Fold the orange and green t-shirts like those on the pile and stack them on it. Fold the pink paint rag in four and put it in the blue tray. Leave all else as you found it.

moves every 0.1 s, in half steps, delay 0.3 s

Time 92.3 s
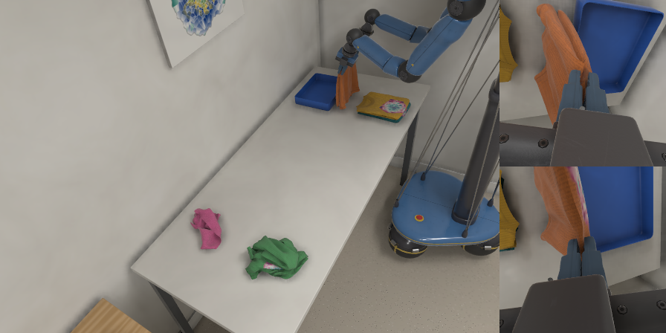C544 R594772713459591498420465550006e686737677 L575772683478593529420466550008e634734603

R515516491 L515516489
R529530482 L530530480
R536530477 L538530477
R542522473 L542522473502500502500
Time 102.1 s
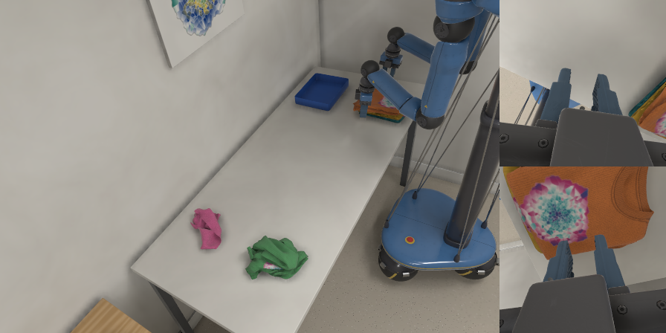C544 R628782665493600504416492554028e693745615 L584782598492600503522499597028e630745529

B500558500
B500559500
B500560500
B500561500
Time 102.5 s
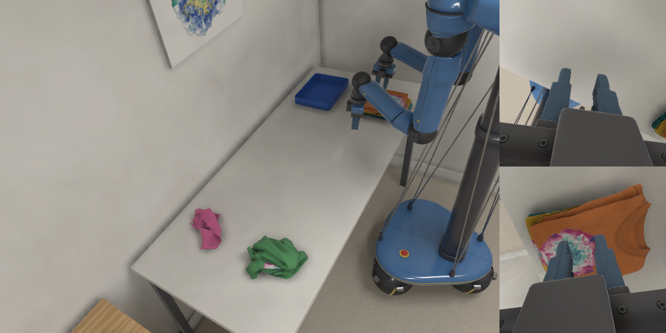C544 R614782644493600504416492554028e679745594 L571782577492600502522499597028e616745508

B500561500
B500562500
B500563499
B500563499
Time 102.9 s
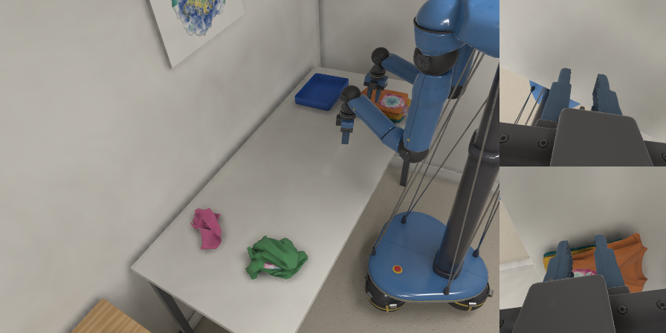C544 R600782621493600504416492554028e665745571 L556782554492600503522499597028e602745485

B500563500
B500563500
B500562500
B500561500
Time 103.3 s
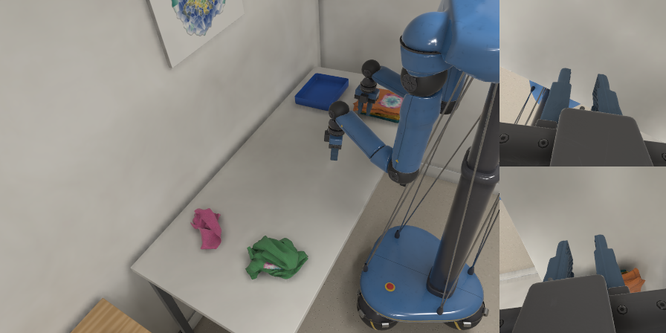C544 R585782598493600504417492555028e650745547 L541782531492600503522499597028e586745462

B500560500
B500560500
B500558500
B500556500
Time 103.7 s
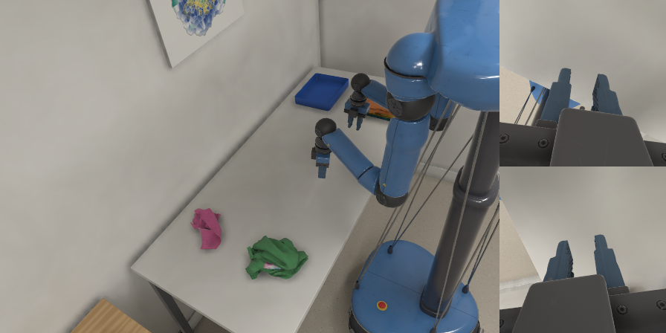C544 R569782574493600504417492554028e635745524 L526782508492600503522499597028e571745439

B500554500
B500552500
B500550499
B500548499
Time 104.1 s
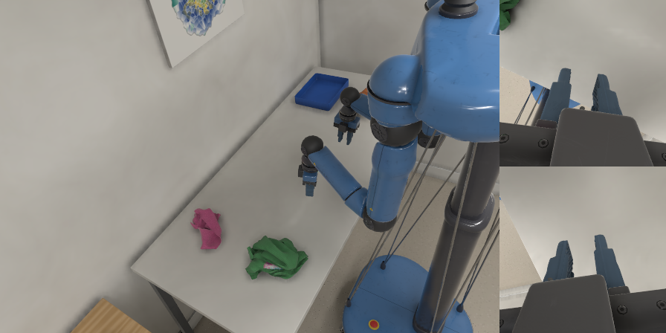C544 R555782553493600505417492554028e621745503 L512782486492600503522499597028e558745418

B500546500
B500543500
B500540500
B500537500
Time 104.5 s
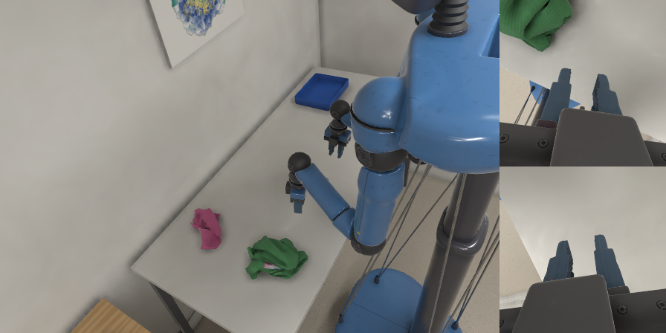C544 R544782534493600505417492555028e609745485 L500782468492600503523499597028e546745400

B500534500
B500530500
B500527500
B500524500
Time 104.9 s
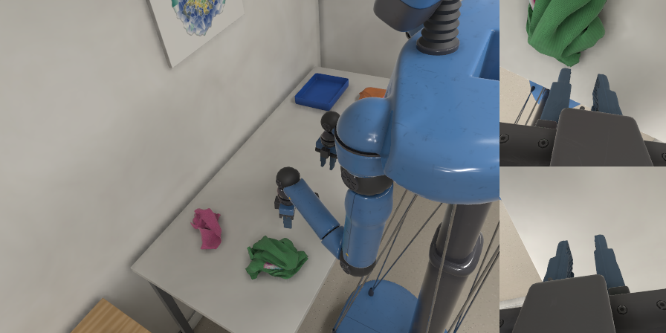C544 R534782520493600505417492555028e600745471 L490782453492600503523499597028e537745385

B500521500
B500517500
B500513500
B500509500
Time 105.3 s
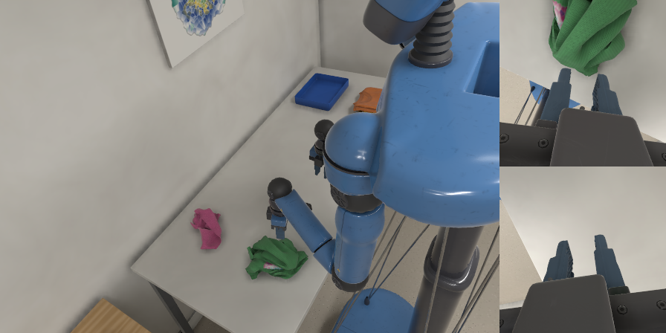C544 R528782510493600505417492555028e594745462 L484782443492600503523499597028e531745376

B500506500
hold
hold
hold
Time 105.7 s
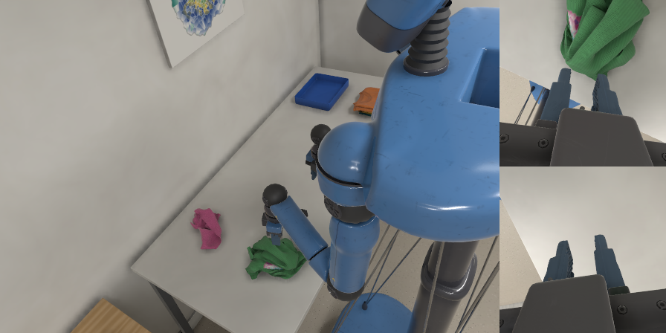C544 R525782505493600505417492555028e592745458 L481783438492600503523499597028e528745372

L494504504500514500519
L488508505498528500500
L486508505498534500500
L483508507498534500500
